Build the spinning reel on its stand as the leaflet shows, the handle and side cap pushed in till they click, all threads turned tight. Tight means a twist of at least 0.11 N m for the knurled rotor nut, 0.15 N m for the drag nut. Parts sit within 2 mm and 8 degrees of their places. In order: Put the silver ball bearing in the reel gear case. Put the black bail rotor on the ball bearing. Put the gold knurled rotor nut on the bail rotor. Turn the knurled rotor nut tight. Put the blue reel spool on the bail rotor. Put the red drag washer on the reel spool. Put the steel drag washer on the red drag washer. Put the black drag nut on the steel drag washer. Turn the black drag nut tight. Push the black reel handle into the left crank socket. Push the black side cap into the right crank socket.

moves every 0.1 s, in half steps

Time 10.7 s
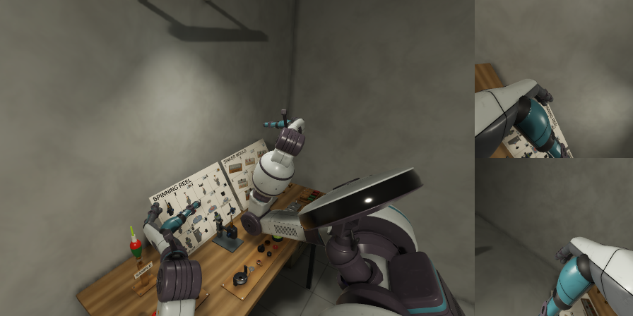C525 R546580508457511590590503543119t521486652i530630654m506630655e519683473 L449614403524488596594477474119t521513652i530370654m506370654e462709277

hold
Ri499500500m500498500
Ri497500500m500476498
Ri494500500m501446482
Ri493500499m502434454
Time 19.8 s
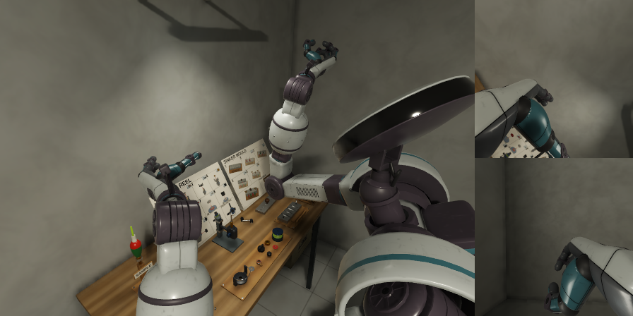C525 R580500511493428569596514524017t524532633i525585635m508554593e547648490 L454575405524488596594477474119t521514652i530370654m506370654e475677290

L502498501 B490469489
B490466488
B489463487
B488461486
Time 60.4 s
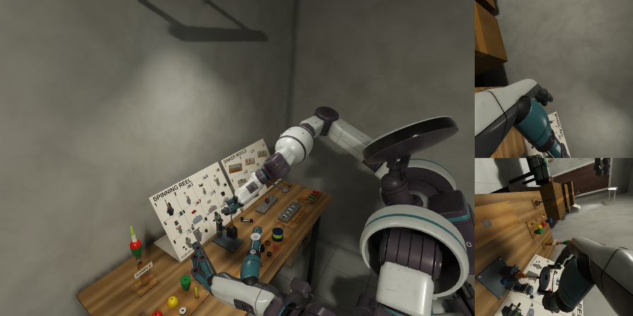C525 R490652459444571543439500421044t521516653i522605655m509555580e607590544 L491605354486488598597476511119t521514652i530370654m506370654e565714293

R501516503
R502520501
R502520501e497506501
R500522500
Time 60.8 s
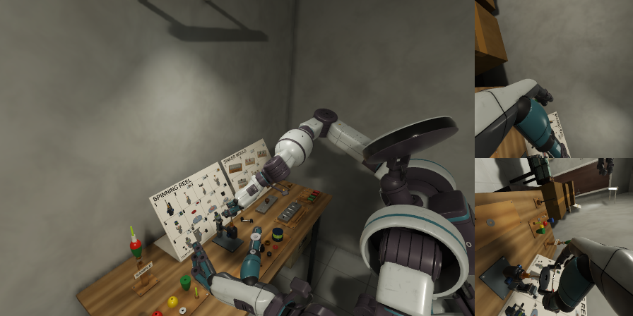C525 R490655459444571543439500421044t521516653i522605655m509555580e606593545 L491605354486488598596476511119t521514652i530370654m506370654e565714293

R500522500
R500524500
R500524500
R500524500
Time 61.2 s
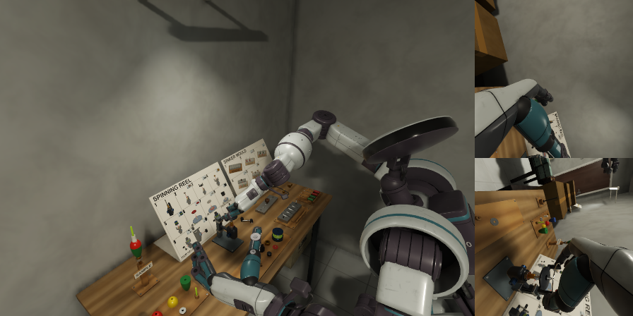C525 R490660459444571543439500421044t521516653i522605655m509555580e605595545 L491605354486488598596476511119t521514652i530370654m506370654e565714293

R500522500
R500522500
R501524498t502511499m500501499
R501524498
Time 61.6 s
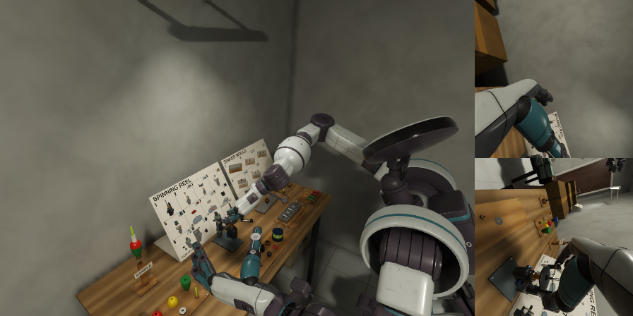C525 R490665459444571543439500421044t522516653i522605655m509556579e604599546 L491605354486488598597476511119t521514652i530370654m506370654e565714293

R500522500e496508500
R500522500e497506501
R500516500e497508501
R501514498
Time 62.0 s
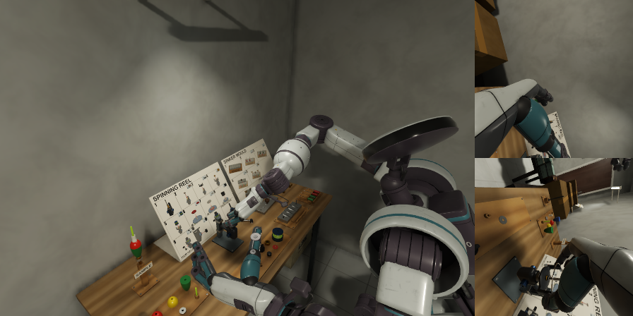C525 R490669459444571543439500421045t522516653i522605655m509556579e603601546 L491605354486488598596476511119t521514652i530370654m506370654e565714293

R500508500
R500504500
hold
hold
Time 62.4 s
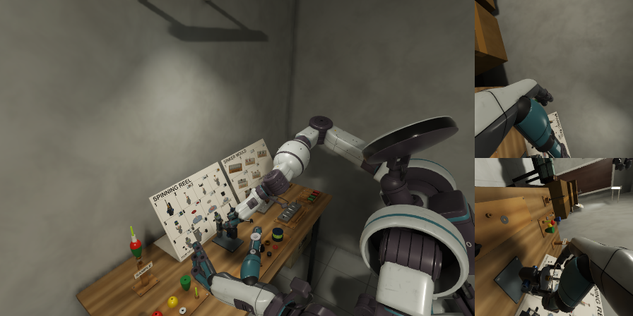C525 R490670459444571543439500421045t522516653i522605655m509556579e603602546 L491605354486488598597476511119t521514652i530370654m506370654e565714293

Rt500506500i500495500
Rt501500500i501500500
Rt500499500i500501500
hold
Rt500499500i500501500
Ri500501500
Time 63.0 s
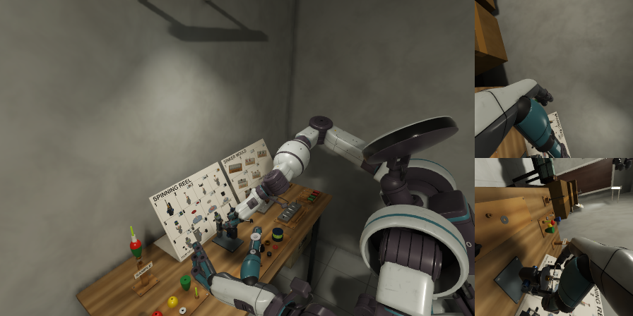C525 R490670459444571543439500421047t522514653i522607655m509556579e603602546 L491605354486488598597476511119t521514652i530370654m506370654e565714293

Rt500495500i500505500m500500501
Rt500493500m500499506
Ri500502500m500500507
Rm500500507
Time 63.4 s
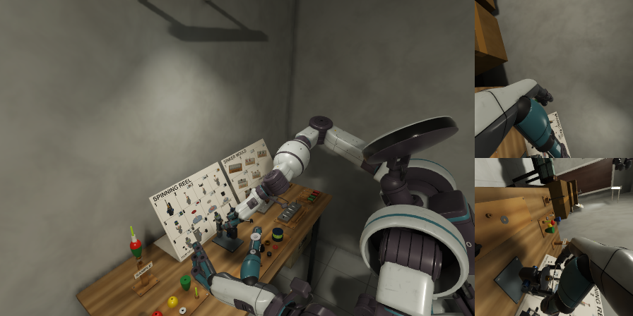C525 R490670459444571543439500421055t522508653i522611655m509556584e603602546 L491605354486488598597476511119t521514652i530370654m506370654e565714293

Ri500498500m500500507
Rm500499506
Rm500499505
hold
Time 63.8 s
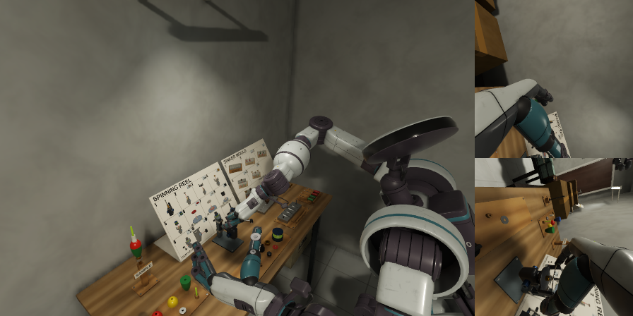C525 R490670459444571543439500421055t522507653i522610655m509555592e603602546 L491605354486488598597476511119t521514652i530370654m506370654e565714293

hold
R500490500
R500478500t500501500i500498500
R503462499498502499500t500505500i500495500
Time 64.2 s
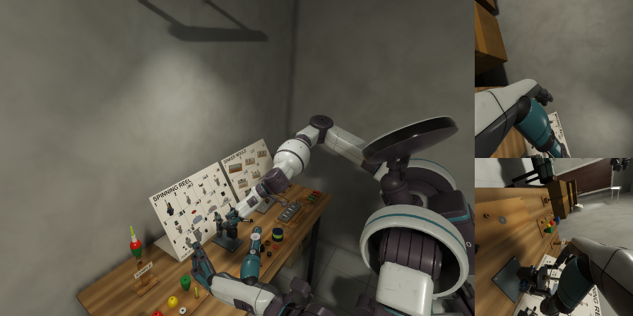C525 R490667459444571543439500421054t522507653i522608655m509555593e604601546 L491605354486488598597476511119t521514652i530370654m506370654e565714293

R510452499495506497500t500508500i500492500
R523452498489516495500t499511500i500490500
R537462498483524494500t499511500i500489500e517478504
R547480497478530493500t499510500i500489500
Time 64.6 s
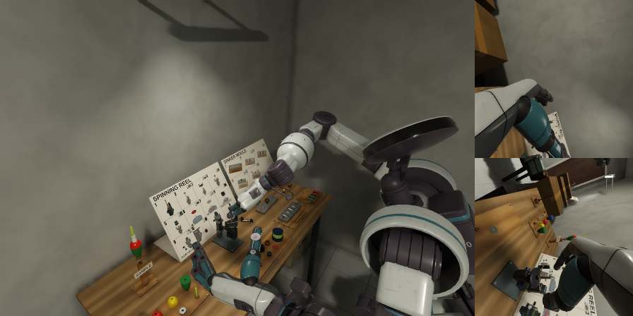C525 R496659459451576542430495429035t521520653i522596655m509555593e606596546 L491605354486488598597476511119t521514652i530370654m506370654e565714293

R549490498478532493500t500509500i501489500
R550504499477532492500t500509500i500495500
R548510500478532490500t500503500i500495500
R546520499478532490500t500503500e505512508
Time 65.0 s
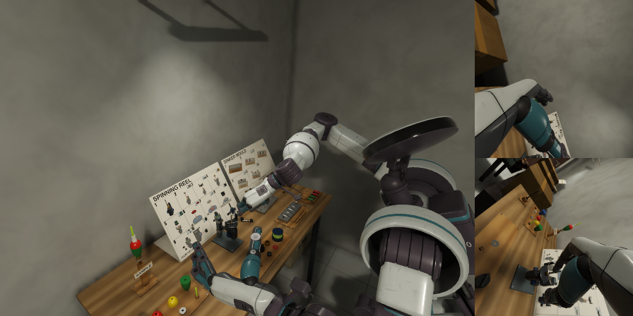C525 R507660459465586538416489447023t521528653i522588655m509555593e609598549 L491605354486488598597476511119t521514652i530370654m506370654e565714293

R544524497479532492500t500501500i500498500e503510507
R543530499479532492500t501506499i501494499m500500498
R540532500479530492500t500502500i500499500m500499500
R537538502477530492500t500504499i500496499
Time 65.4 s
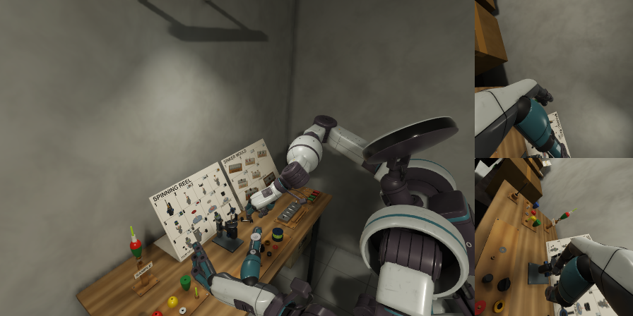C525 R516667458478592531406488468017t521531653i523584654m509554592e609602551 L491605354486488598597476511119t521514652i530370654m506370654e565714293

R532540502477532492500t500499500i500502500m500500501
R531542501478532490500e497534508
R529542499479530492500e497530505
R528546501479530492500e498538506
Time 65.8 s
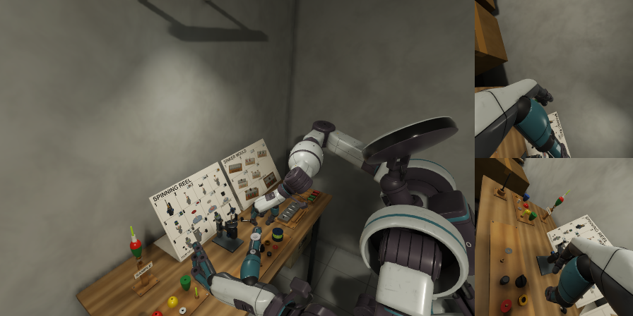C525 R522675458489598519401490491018t521531653i523585654m509554593e610610553 L491605354486488598597476511119t521514652i530370654m506370654e565714293

R525548502479532492500e497544508
R522550502478532490500e501546510
R518552502478530493500e502546508
R515550502481526493500e503542507
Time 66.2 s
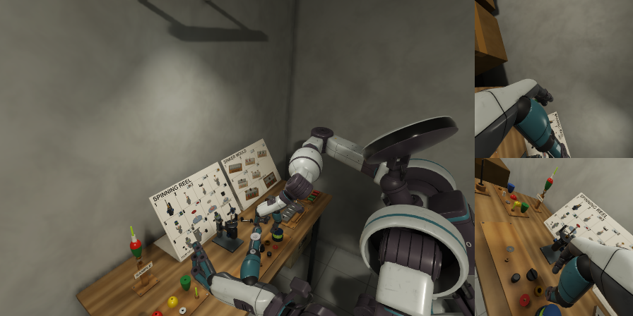C525 R527686458497600505401496514019t521531653i523585654m509554593e610619554 L491605354486488598597476511119t521514652i530370654m506370654e565714293

R512550500485520493500
R504534500492512497500
R502524501
R500510500
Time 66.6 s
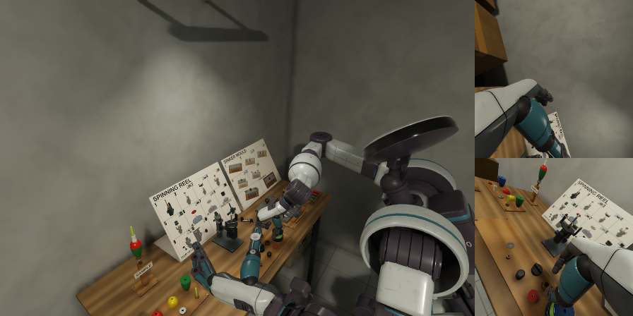C525 R528692458499600500402499522019t521531653i523585654m509554593e610626555 L491605354486488598596476511119t521514652i530370654m506370654e565714293

R500504500
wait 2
R500504500
R501510498
R501518498
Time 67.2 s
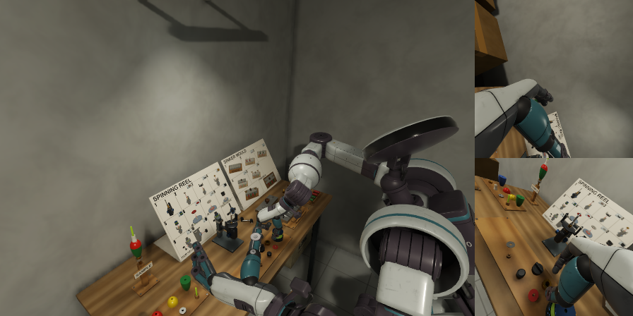C525 R528693458499600500402499521019t521531653i523585654m509554593e610627555 L491605354486488598597476511119t521514652i530370654m506370654e565714293

R501524498
R502526501e498512499
R502524501e498510499
R500516500
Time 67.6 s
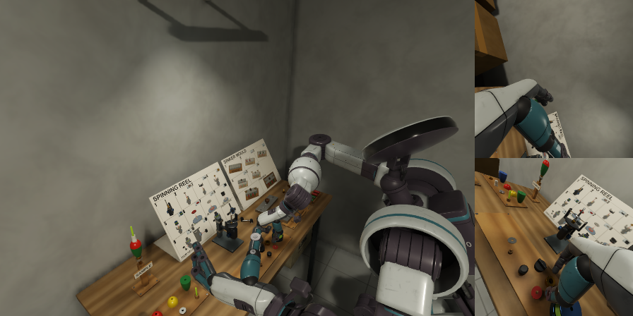C525 R528698458499600500402499521019t521531653i523585654m509554593e609629555 L491605354486488598596476511119t521514652i530370654m506370654e565714293

R500512500
R500506500
R500502500
hold
Rt500503500i500498500m500500498
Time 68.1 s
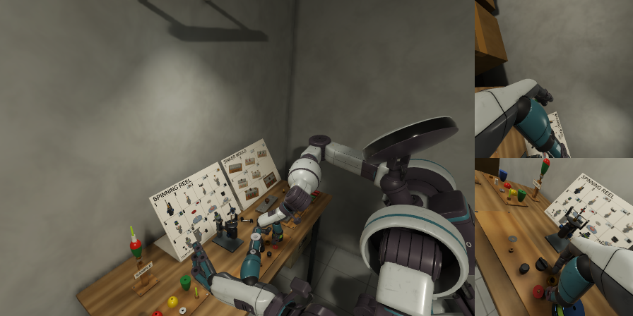C525 R528699458499600500402499521019t521531653i523585654m509554593e609630555 L491605354486488598597476511119t521514652i530370654m506370654e565714293

Rm500500496
hold
Rt500503500i500498500m500500496
Rm500500497
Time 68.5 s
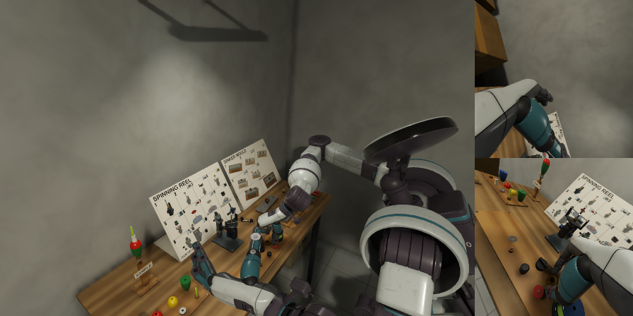C525 R528699458499600500402499521014t522534653i523583654m509554588e609630555 L491605354486488598597476511119t521514652i530370654m506370654e565714293

Rm500500497
Rt500502500i500498500
Rt500502500
Rt500503500i500498500
Ri500498500
Rt500503500
Rt500503499i500498499
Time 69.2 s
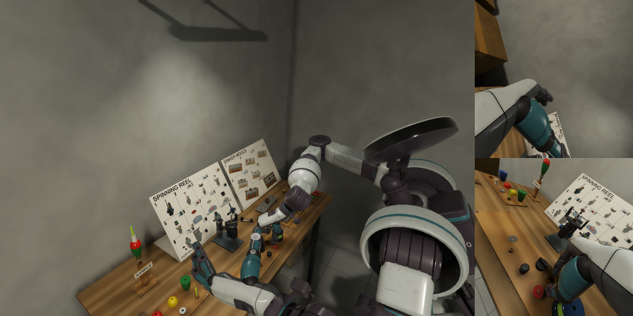C525 R528699458499600500402499521010t522537653i523580655m509554585e609630555 L491605354486488598597476511119t521514652i530370654m506370654e565714293

Rt500503499i500497499
Rt500503499
hold
Ri500498500
hold
R500498500
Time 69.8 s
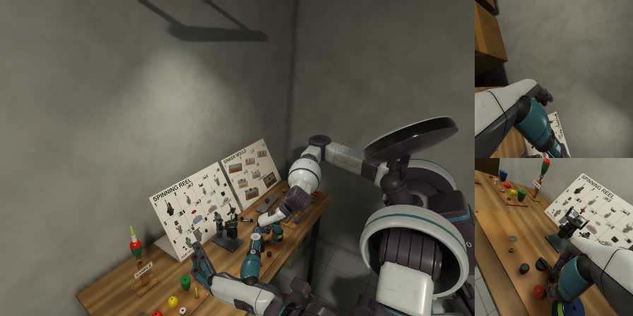C525 R528699458499600500402499521009t522538653i523580654m509554585e609630555 L491605354486488598597476511119t521514652i530370654m506370654e565714293

R500490500
R498480499
R493458500500502500500
R485438502500506500500e493458493
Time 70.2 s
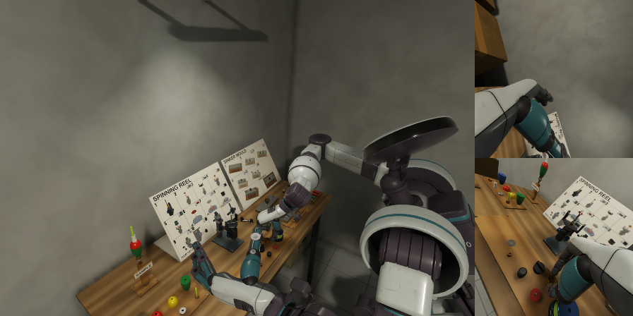C525 R527694458499600500403499522009t522538653i523580655m509554585e609628555 L491605355486488598597476511119t521514652i530370654m506370654e565714293

R470418502500510500500e488444490
R458408502500512500500e478442479
R448402503500514500500e474440474
R441404503501514498500e471442472
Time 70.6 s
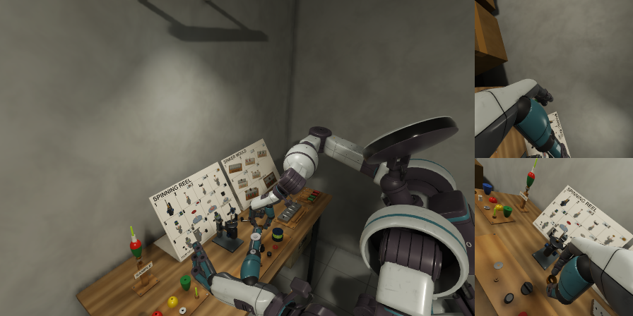C525 R519675458499600500405499531009t522538653i523580655m509554585e606617551 L491605354486488598597476511119t521514652i530370654m506370654e565714293

R435406506500514500500e470446469
R430412505500514500500e469448466
R425416506502514501500
R421426504502512501500
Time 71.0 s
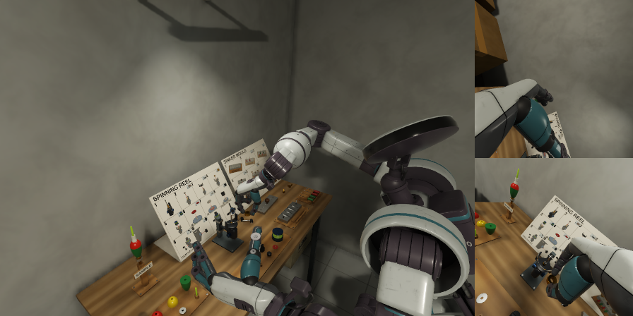C525 R505658459500600500408500540009t521538653i523580655m509554585e599606545 L491605355486488598597476511119t521514652i530370654m506370654e565714293

R420444503502512501500
R426464505502510501500
R440492504501508503500e472494473
R456510503501506503500
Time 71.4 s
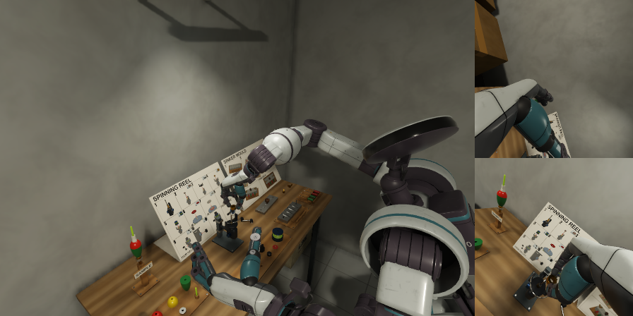C525 R491652460500600500411500546009t522538653i523580655m509554585e592603537 L491606354486488598596476511119t521514652i530370654m506370654e565714293

R477520502
R492518502
R499512502
hold
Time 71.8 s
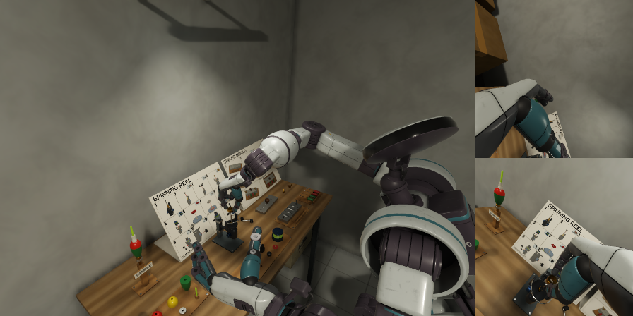C525 R489655460499600500411499546009t522538653i523580655m509554585e590605536 L491605354486488598597476511119t521514652i530370654m506370654e565714293

hold
hold
R503504499498500499500
R502508501497500498500
R502514501497500498500
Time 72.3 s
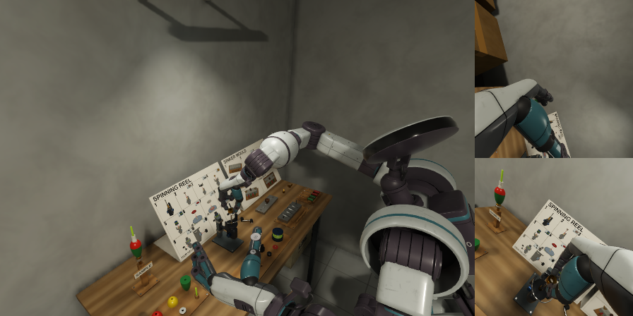C525 R489656460500600499411500546009t522538653i523580655m509554585e590605536 L491605354486488598597476511119t521514652i530370654m506370654e565714293

R500518500498500496500
R500522500
R500524500
R500524500
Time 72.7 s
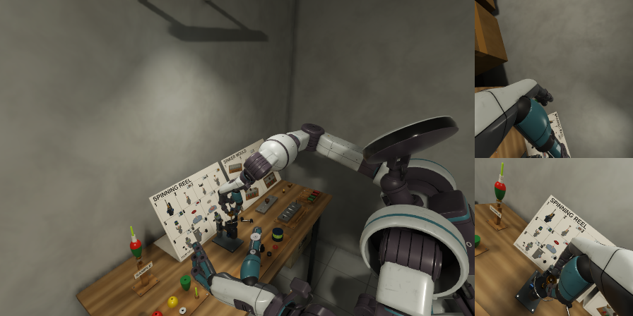C525 R489661460502600499411502546009t522538653i523580655m509554585e590608536 L491605354486488598596476511119t521514652i530370654m506370654e565714293

R500524500e501508503
R500524500e501506503
R500524500
R501524498
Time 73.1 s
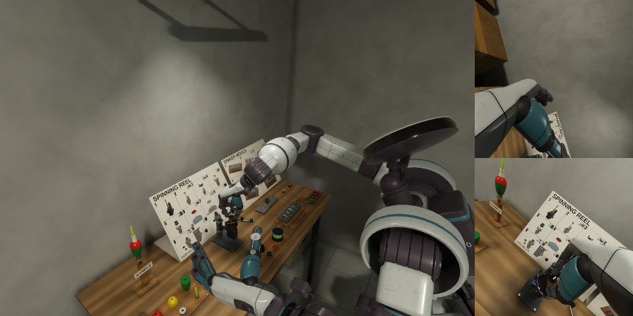C525 R489665460501600499411502546009t522538653i523580655m509554585e589610537 L491605354486488598597476511119t521514652i530370654m506370654e565714293

R500524500
R502522501
R502520501
R500514500
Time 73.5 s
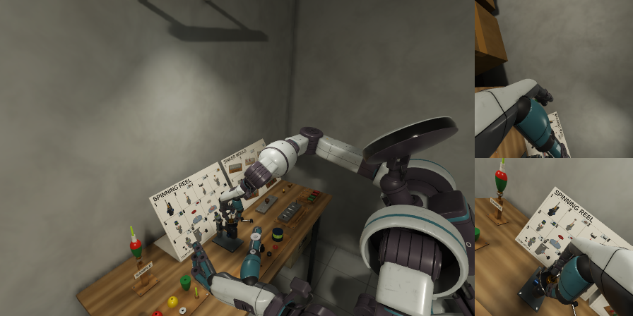C525 R490670460501600499411502546009t522538653i523580655m509554585e589613537 L491605354486488598597476511119t521514652i530370654m506370654e565714293

R500510500
R500506500
R500504500i500497499
hold
hold
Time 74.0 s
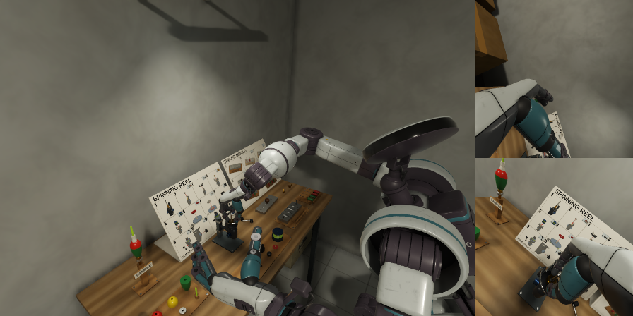C525 R490670460501600499411502546008t521538653i523579654m509554585e589613537 L491605354486488598597476511119t521514652i530370654m506370654e565714293

Rt500501500i500499500
R497502501t500501500i500501500
R497500501t500499500
R497498501i500501500
R497492501t500499500i500502500
R499482502i499501500
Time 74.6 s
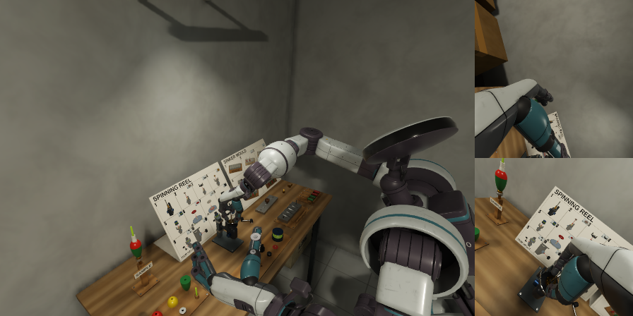C525 R489669460502600499411502546011t521537653i523581654m509554585e589613537 L491605354486488598596476511119t521514652i530370654m506370654e565714293

R500464500i500501500e504474498
R503450499e508466498
R501444498t500498500m500500503
R501454498i499501500
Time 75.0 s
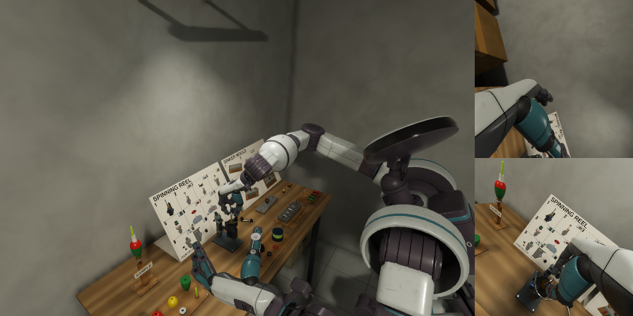C525 R489660460501600499411502546012t521536653i523581654m509554587e590608536 L491605354486488598597476511119t521514652i530370654m506370654e565714293

R500466500t500497500
R500480500m500500503
R500490500i500501500
R500496500m500500503
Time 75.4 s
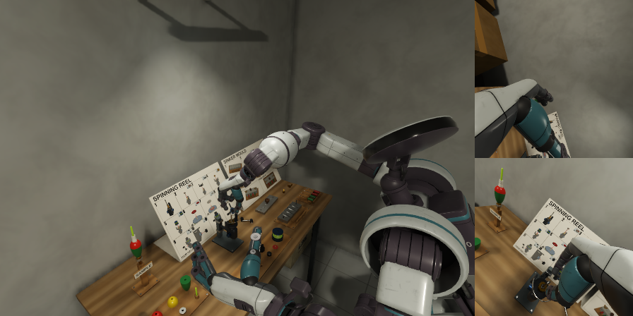C525 R490656460501600498411502546015t521533653i523583654m509554590e590606536 L491605354486488598597476511119t521514652i530370654m506370654e565714293

Rm500500503
hold
hold
Rt506502501i500505501m499500502
Rt535518497i499526501m499501517
